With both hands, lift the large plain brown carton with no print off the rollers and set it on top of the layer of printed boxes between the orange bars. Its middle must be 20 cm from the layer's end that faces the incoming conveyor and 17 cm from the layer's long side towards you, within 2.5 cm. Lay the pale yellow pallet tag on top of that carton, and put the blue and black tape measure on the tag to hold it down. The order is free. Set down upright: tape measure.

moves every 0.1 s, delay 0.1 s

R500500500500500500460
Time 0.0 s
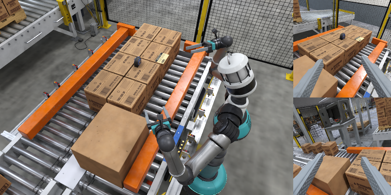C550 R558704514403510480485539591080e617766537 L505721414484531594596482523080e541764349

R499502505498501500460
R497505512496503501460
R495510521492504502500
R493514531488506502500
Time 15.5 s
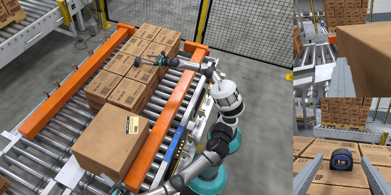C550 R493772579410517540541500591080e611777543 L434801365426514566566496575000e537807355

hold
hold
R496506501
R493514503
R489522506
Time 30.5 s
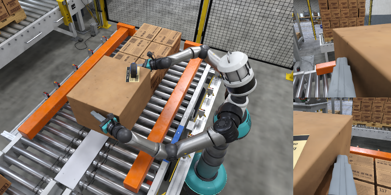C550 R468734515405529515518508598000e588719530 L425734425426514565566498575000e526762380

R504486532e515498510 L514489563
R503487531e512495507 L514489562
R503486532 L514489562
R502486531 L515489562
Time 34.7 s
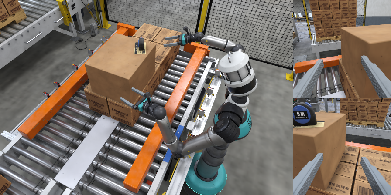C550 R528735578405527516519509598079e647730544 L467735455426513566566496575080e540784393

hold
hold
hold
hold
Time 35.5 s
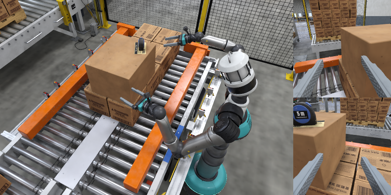C550 R528735578405528516519509598079e646730544 L467735455426513566566496575080e540784393

done
